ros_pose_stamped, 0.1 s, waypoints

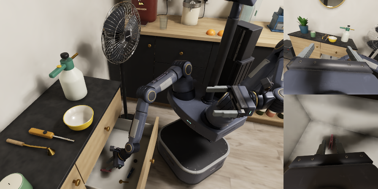R 697 -42 62, 65 -26 -71, -36 -93 1, 32. L 336 266 678, 82 -57 -7, -56 -82 5, 110. Camera 797 553 1110, -38 -66 -64, -87 50 0
right_pose: {position: {x: 0.6966, y: -0.0422, z: 0.0624}, orientation: {x: 0.909, y: -0.169, z: 0.373, w: 0.072}}
right_gripper: {position: 0.0317}
left_pose: {position: {x: 0.3363, y: 0.2663, z: 0.6784}, orientation: {x: 0.704, y: -0.198, z: 0.645, w: 0.220}}
left_gripper: {position: 0.1100}

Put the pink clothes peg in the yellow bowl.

right_pose: {position: {x: 0.7006, y: -0.0434, z: 0.0555}, orientation: {x: 0.907, y: -0.176, z: 0.376, w: 0.075}}
left_pose: {position: {x: 0.3356, y: 0.2655, z: 0.6789}, orientation: {x: 0.704, y: -0.199, z: 0.646, w: 0.220}}
